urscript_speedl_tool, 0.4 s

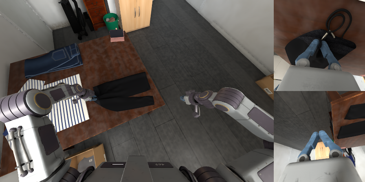R 291 549 167, -12 94 32, -94 0 -33, 0. L -320 664 201, 23 97 2, -31 5 95, 2. Base. Head 0 69. Camera 1324, 0 93 36, 100 0 0

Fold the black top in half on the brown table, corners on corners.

speedl(in_tool([0.000, 0.000, 0.000, 0.00, 0.00, 0.00]), a=5) # right
rq_move(255) # right
speedl(in_tool([0.011, 0.003, 0.005, -0.07, 0.00, 0.00]), a=5) # left
rq_move(255) # left
set_base([0.000, 0.000, 0.000])
set_head([0.00, 0.00])
